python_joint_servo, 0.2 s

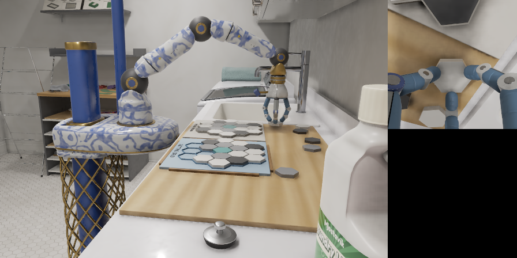R joints -8 46 1 69 0 64 -76, 633 86 46, 1 0 -100, 10 100 0, 37, tips 0 -26 146, 23 12 146, -24 12 146. Torso joints 586. Base. Camera 529 -1258 328, -17 96 -24, 98 18 0
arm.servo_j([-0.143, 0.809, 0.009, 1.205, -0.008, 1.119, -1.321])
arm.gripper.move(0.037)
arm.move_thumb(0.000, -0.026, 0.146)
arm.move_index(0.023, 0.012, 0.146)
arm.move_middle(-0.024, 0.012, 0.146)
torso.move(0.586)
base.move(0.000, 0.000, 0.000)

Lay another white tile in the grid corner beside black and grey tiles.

arm.servo_j([-0.105, 0.729, 0.013, 1.306, -0.009, 1.098, -1.363])
arm.gripper.move(0.022)
arm.move_thumb(0.000, -0.011, 0.140)
arm.move_index(0.002, 0.001, 0.135)
arm.move_middle(-0.002, 0.001, 0.135)
